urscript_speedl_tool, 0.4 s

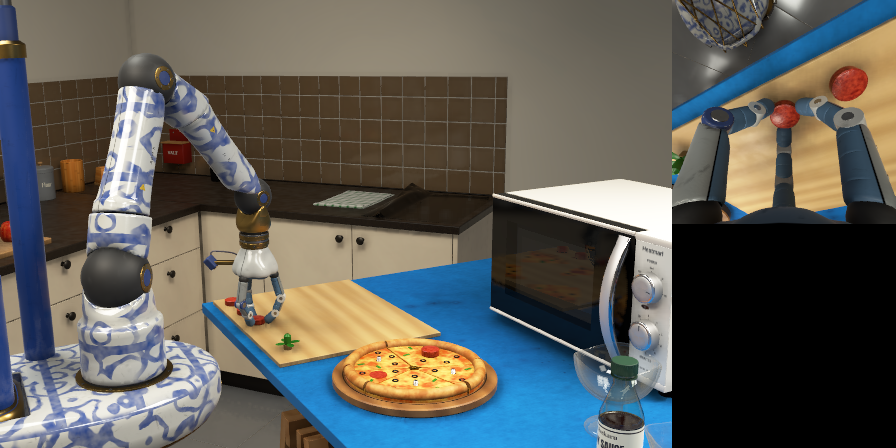R -173 555 1587, -1 100 1, 52 0 85, 27, tips 0 -20 147, 19 11 147, -20 11 147. Base. Camera 579, 0 22 97, 100 2 0

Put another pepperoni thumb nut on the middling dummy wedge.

speedl(in_tool([-0.002, 0.000, -0.015, 0.00, 0.00, 0.00]), a=5)
rq_move(236)
set_thumb([0.000, 0.017, -0.007])
set_index([-0.019, -0.012, -0.010])
set_middle([0.020, -0.012, -0.010])
set_base([0.000, 0.000, 0.000])
